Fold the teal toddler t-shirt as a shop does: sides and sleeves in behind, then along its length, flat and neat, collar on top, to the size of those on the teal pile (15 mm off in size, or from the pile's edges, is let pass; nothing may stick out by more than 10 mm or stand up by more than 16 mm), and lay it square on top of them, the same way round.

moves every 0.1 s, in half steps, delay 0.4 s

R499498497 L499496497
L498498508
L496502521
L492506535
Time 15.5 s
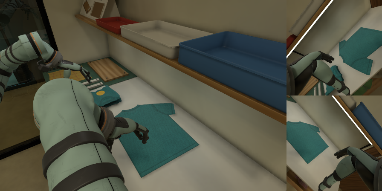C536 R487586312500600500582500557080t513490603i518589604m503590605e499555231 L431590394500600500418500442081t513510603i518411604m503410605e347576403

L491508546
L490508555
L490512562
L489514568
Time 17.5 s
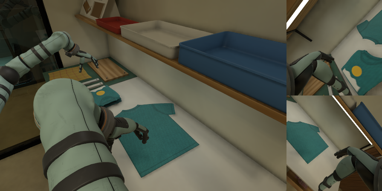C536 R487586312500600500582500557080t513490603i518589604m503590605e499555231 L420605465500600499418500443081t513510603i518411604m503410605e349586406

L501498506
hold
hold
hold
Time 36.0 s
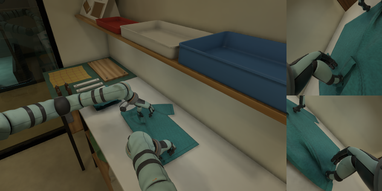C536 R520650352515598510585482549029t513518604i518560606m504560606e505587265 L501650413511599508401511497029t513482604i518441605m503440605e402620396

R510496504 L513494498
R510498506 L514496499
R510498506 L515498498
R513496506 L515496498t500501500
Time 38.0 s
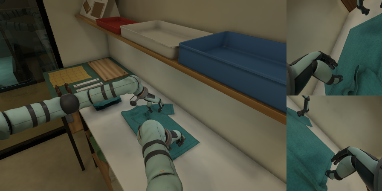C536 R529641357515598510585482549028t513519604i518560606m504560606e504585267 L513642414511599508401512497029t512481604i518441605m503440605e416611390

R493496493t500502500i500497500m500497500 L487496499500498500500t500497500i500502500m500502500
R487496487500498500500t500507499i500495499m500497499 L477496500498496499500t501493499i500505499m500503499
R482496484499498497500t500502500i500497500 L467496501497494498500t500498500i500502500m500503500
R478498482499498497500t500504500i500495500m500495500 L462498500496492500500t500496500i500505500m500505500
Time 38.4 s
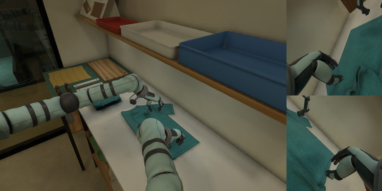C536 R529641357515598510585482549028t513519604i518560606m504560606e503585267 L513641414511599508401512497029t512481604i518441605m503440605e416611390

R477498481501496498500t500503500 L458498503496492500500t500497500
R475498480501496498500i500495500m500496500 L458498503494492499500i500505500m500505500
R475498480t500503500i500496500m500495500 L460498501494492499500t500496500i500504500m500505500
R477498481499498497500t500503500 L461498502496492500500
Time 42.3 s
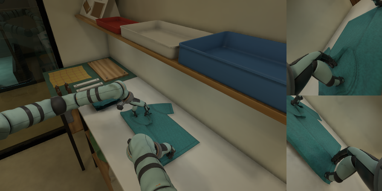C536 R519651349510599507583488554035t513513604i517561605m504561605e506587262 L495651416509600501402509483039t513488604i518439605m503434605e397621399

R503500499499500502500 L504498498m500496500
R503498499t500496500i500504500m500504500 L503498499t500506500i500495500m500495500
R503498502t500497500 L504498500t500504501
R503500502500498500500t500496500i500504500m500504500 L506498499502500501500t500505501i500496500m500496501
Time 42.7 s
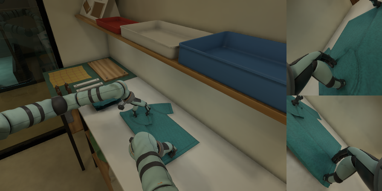C536 R520651350508599505584490554045t513508604i518566605m503566605e505587263 L496651416507600501402507483050t513495604i518433605m503433605e399620398

R502500501499498502500 L504498498i500497500m500497500
R503498499499500502500t500497500i500504500m500504500 L503498499t500504500i500496500m500496500
R504498500 L503500499
R503498502t500497500i500504500m500503500 L503500499500500500500t500504500i500495500m500495500
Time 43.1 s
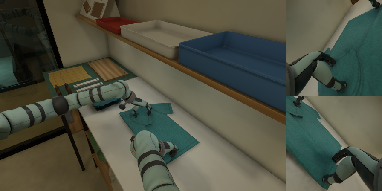C536 R521651350508600505584491554053t513504604i518570605m503570605e505587263 L497651416507600501402507482059t513499604i518428605m503428605e400620397

R503498502500500500500m500503500 L504500498
R504500500499500502500m500502500 L504500498500500500500t499502500
R503500499499500502500 L503500499499500502500
R500500500498500503500t500501500 L500500500500500504500t500494501i500503500m500502500
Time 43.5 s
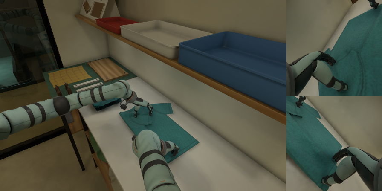C536 R522651351506600504584493554060t513501604i518574605m503574605e505587264 L498651416506600501402506483067t513503604i518423606m503423605e402620397

R500500500498500503500t499502500 L498502499500500504500t501484502i500509501m500506500
R500500500498500503500t499503500 L498500499500500504500t501474501i499515501m500509500
Rt500504500 Li499513500
L501502498t501488499i500506499
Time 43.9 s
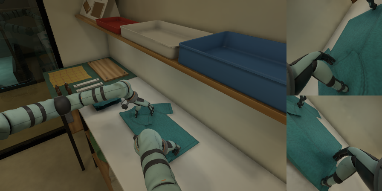C536 R522652351505600503584495554064t513499604i518576605m503576605e505588265 L499652416504600501402504483073t513505604i518420606m503420605e404619396

Rt500503501 Lt500495498i500504498m500506499
Lt500493497i500509498m500512499
Lt500496498i500507499
Lt500501500i500501501m500503501
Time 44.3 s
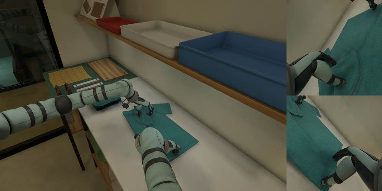C536 R522652351502600501584497554063t513501604i518576605m503576605e505588265 L499651416501600500402501483044t513486606i517433606m503428605e405618395

Rt500503500 L498498499t500504501m500499501
Rt500501500 Lt500509501i500491501m500493501
Rt500504500i500497500m500498500 L497498498t500515501i501485500m500487500
Rt500509500i500493500m500496500 Lt500523500i501478499m500479499
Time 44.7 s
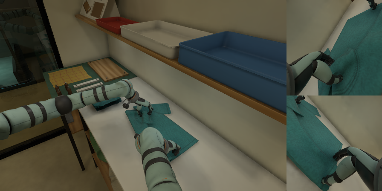C536 R522652351502600501584497555061t513502605i518576605m503576605e505588265 L499652416501600500402501483028t513480603i517441604m503438604e405618395

Rt500510500i500493500m500496500 Lt500525498i500480498m500478498
Rt501507500m500496500 Lt500521497i500491500m500482498
Ri500497500m500496500 Lt500513496m500494499
Rm500496500 Lt500506498i500502501m500503501
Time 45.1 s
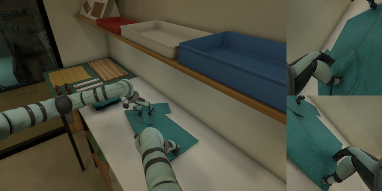C536 R522652351502600501584498554059t513503605i518574605m503575605e505588265 L499652416501600500402501483048t513490605i518429606m503430605e405618395

Rt500502500 Lt500493503i500504501
Ri500499500m500498500 Lt500475506i500512502m500508502
Rt500501500i500499500m500498500 Lt501460503i499521501m500512501
Lt502457498i499524499m500513500
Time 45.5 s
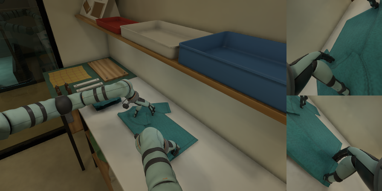C536 R522652351502600501584498555047t513509605i518569605m503571605e505588265 L499652416501600500402501483081t513513602i518415605m503410604e405618395

Ri500499500 Lt502472497i500514499m500508500
Rm500499500 Lt501492498i500502500m500501500
Lt499517502i500487501m500494500
Lt499532501i500478500m500489500
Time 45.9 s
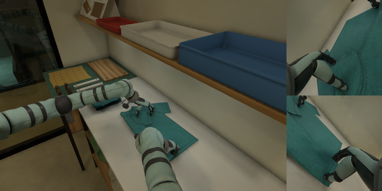C536 R522652351502600501584497555045t512510605i518567605m503568605e505588265 L499651416501600500402501483060t512496607i517428607m503420606e405618396

Lt499533499i501479498m500490499
Lt500529497m500494500
L498500499t500520496
Lt501515495i500496499m500497500
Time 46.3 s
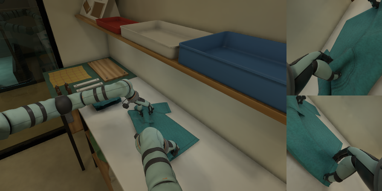C536 R522652351502600501584497555044t512510605i518566605m503566605e505588265 L499652416501600500402502483037t513477606i517433607m503424606e405618395

Lt501509496i500497500m500497500
Li500497500m500497500
Lt500496502i500498500m500497500
Lt499493503i500498499m500497500
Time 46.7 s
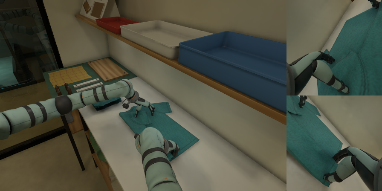C536 R522652351502600501584498554044t512510605i518566605m503566605e505588265 L499652416501600500402501483081t513510604i518416605m503416605e405618395

hold
R499496497 L499494497
R499490497 L499490497t500498501
R499484497 L499484497
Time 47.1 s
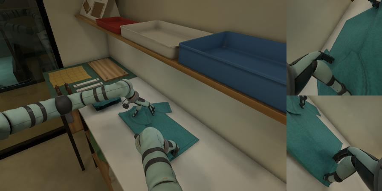C536 R522652351502600501584497555044t512510605i518566605m503566605e505588265 L499652416501600500402501483081t513517600i518412605m503412605e405618396

R499478497 L497478498t500499500
R497470498 L497470498
R497464498t500498500i500504500m500504500 L498466496
R499462497t500492500i500510500m500510500 L498462496
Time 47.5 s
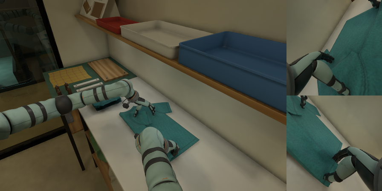C536 R522651351502600501584497555043t513510605i518566605m503566605e505587265 L499651416501600500402501483081t513511603i518411604m503410606e405617396

R499464497 L498462499
R498468499 L498466499
R498472499 L498472496
R499480497 L498480496
